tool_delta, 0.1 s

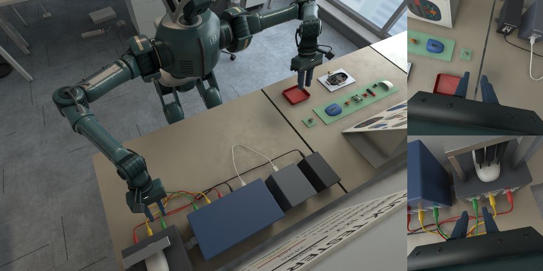R -156 722 109, 24 85 -47, -90 0 -44, 32. L 406 630 593, 19 90 -38, -90 0 -44, 27. Base. Camera 813, 0 87 49, 100 0 0

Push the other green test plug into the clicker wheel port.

R495499444500500500500 L500500500 B500500500
